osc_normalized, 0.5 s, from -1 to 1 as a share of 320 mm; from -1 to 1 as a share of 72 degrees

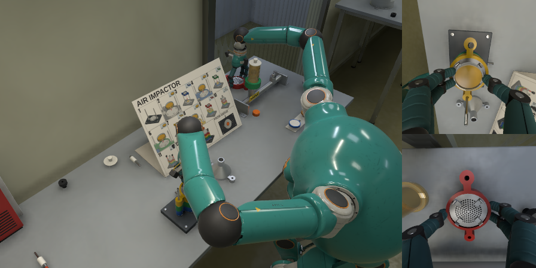R 413 -614 26, 0 0 -100, -48 -88 -1, 72, tips 0 -47 145, 12 43 146, -12 42 147. L 467 132 114, 0 0 -100, 86 -50 0, 48, tips 0 33 145, 12 -32 146, -12 -32 147. Base. Camera 296 789 957, 15 -72 -68, -98 -21 0

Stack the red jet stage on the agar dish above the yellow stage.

[0.000, 0.002, 0.098, -0.015, -0.086, 0.001, 0.08, 0.000, 0.000, 0.000, 0.000, 0.000, 0.000, 0.000, 0.000, 0.000, 0.000, 0.000, 0.002, 0.000, 0.000, 0.000, 0.13, 0.000, 0.040, 0.006, 0.000, -0.034, 0.005, 0.000, -0.037, 0.006, 0.000, 0.000, 0.000]
